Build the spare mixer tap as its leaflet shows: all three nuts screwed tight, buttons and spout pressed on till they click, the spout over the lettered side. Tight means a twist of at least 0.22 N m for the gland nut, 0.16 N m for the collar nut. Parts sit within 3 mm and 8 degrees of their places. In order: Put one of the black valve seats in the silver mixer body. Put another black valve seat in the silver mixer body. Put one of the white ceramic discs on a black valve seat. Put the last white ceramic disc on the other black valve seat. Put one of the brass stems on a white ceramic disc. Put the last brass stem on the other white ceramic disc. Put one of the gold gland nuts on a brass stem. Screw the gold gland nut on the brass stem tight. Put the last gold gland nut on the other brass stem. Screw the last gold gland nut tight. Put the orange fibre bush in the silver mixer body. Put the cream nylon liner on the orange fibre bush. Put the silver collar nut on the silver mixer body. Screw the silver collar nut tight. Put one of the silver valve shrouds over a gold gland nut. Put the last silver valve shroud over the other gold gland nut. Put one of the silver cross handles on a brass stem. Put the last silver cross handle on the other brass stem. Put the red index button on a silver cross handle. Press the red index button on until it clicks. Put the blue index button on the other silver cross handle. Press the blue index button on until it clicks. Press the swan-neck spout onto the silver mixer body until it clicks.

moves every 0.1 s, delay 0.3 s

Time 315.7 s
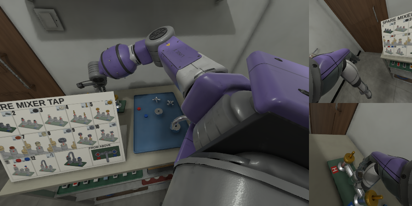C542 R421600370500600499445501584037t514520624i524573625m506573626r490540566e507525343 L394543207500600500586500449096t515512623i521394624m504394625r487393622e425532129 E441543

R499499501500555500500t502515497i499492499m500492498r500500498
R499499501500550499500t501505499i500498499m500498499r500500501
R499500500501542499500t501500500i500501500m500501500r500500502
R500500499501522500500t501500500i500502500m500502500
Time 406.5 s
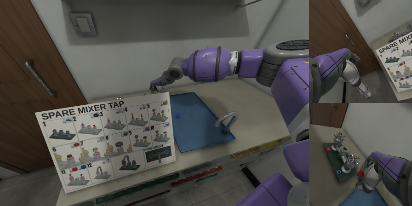C541 R500590370500600500432500574008t517531606i518563608m507544565r490541558e579524314 L401543272500600500541500409096t515512623i521394624m504394625r487393622e381532191 E476541

R444493498501494500500e453498509
R443499498501494501500e450505508
R444506499501494501500e451508504
R447515499500493501500e450514502
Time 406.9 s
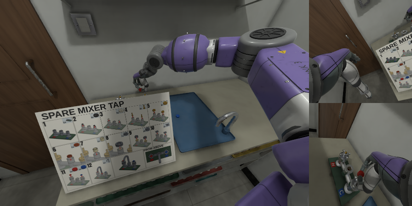C541 R476581369501600499425501567008t517531606i518563608m507544565r490541558e557520320 L401543272500600500541500409096t515512623i521394624m504394625r487393622e381532191 E476541

R460520499500494500500
R479521500501497500500
R493516500
R500509500
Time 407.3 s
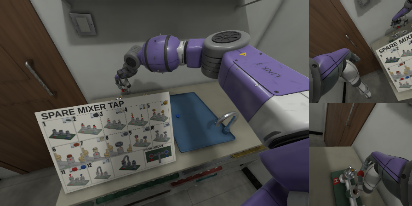C541 R456583368500600500420500560008t517531606i518563608m507544565r490541558e541523321 L401542272500600500541500409096t515512623i521394624m504394625r487393622e381532191 E476541

hold
hold
R500501500
hold
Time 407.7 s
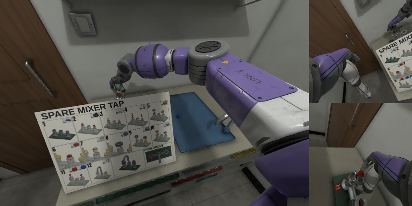C541 R450590368500600500419500558008t517531606i518563608m507544565r490541558e535527321 L401542272500600500541500409096t515512623i521394624m504394625r487393622e381532191 E476541

hold
hold
R500501501503500501500t501504498i501493497r500501499
R501502501505500502500t501505498i501492496m500501499
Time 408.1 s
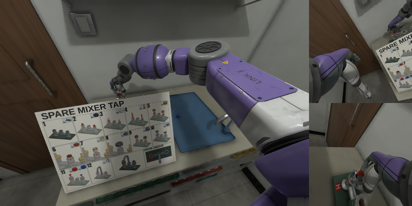C541 R450590368500600500419500558008t517531606i518563608m507544565r490541558e536527321 L401542272500600500541500409096t515512623i521394624m504394625r487393622e381532191 E476541

R501503500504499502500t501506497i501491496m500501498r500501498
R501504500
R501506501
R500506501t500505498i501493497
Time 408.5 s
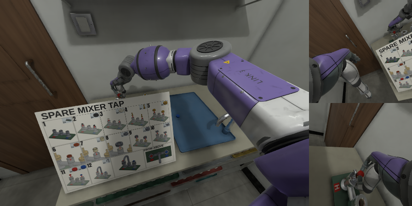C541 R450591368498600505419496558008t518531606i518562608m507545565r490542558e537527321 L401542272500600500541500409096t515512623i521394624m504394625r487393622e381532191 E476541

Rt500502499i501498499
R500501500t500499500i500501500
Rt500498500i500501500
Rt499497501i499502500
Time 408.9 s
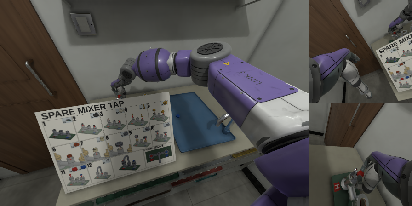C541 R450593368498600505418495557008t519531606i518562608m507545563r490543556e537528322 L401542272500600500541500409096t515512623i521394624m504394625r487393622e381532191 E476541

Rt499497501i499502500
Rt499496500i499504500
Rt500498499i500504499m500499503r500499503
Rt500499499m500499506r500499505
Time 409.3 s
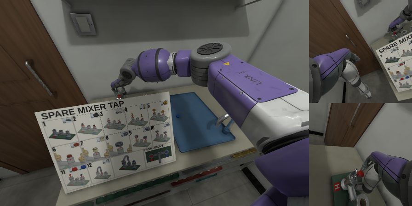C541 R450593368498600505418495557012t519528607i517564608m507545563r490543556e538528321 L401542272500600500541500409096t515512623i521394624m504394625r487393622e381532191 E476541

Rt499500500i500501500m500500506r500498506
R500499500m500500506r500499505
R500494500m500500505r500499504
R500488500t500503500i500497500r500500503
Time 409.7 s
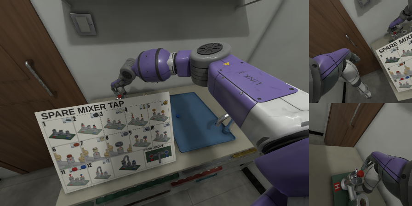C541 R450593368498600505418495557016t518525606i517568608m507544568r490541560e537528321 L401542272500600500541500409096t515512623i521394624m504394625r487393622e381532191 E476541

R500490500t500505500i500495500
Ri500495500
Ri501495500
Ri501494500
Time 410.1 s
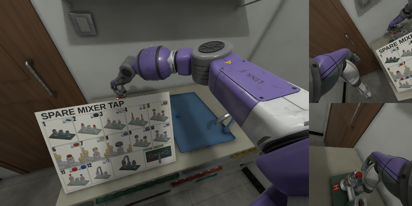C541 R450590368498600505418495557013t517527606i517567608m507544574r490540565e538527321 L401542272500600500541500409096t515512623i521394624m504394625r487393622e381532191 E476541

Rt500502500i501494500
Rt500503500i500494500
Rt500503500i500494500
Rt501504500i501494499
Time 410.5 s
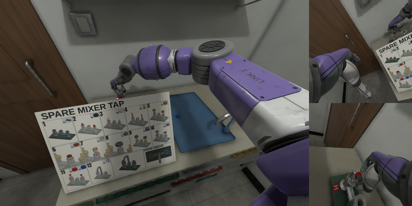C541 R450589368498600505418495557006t517531606i518560608m507544574r490540566e538527321 L401542272500600500541500409096t515512623i521394624m504394625r487393622e381532191 E476541

hold
Rt500503500
Rt500503500i500499500
Rt500503500
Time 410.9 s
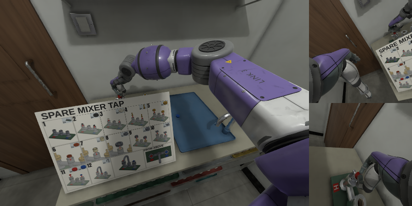C541 R450589368498600505418495557000t518535607i519552608m507544574r490540566e538527321 L401542272500600500541500409096t515512623i521394624m504394625r487393622e381532191 E476541

R500502500t500504500
R500505500t500505500
R500507500t500501499i500499499
R500507500t500503498i500496498m500500499r500500499
R500509500t500505497i501493497m500500497r500500497
R500510500t501507496i501493496
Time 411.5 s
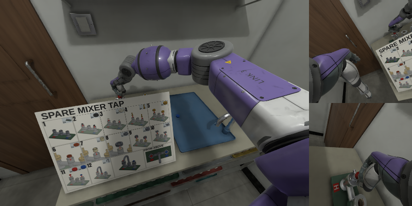C541 R450590368498600505418495557000t518540607i519552608m507544574r490540566e538527321 L401542272500600500541500409096t515512623i521394624m504394625r487393622e381532191 E476541

R500510500i501494497m500500497r500500497
Rm500500497r500500497
Rm500500497
Rt501507498m500500497r500500497
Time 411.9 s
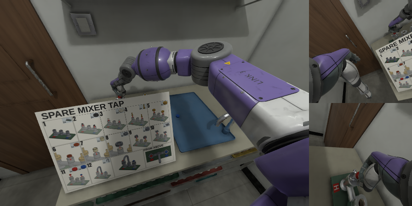C541 R450591369497600506418494557000t517540605i519550607m507544571r490541563e538528322 L401542272500600500541500409096t515512623i521394624m504394625r487393622e381532191 E476541

R501507499m500500497
R503496499500502499500m500500497r500501497e503491499
R508483499499504499500e507483499
R523471497499507500500t501501499i500500499m500500501r500500501
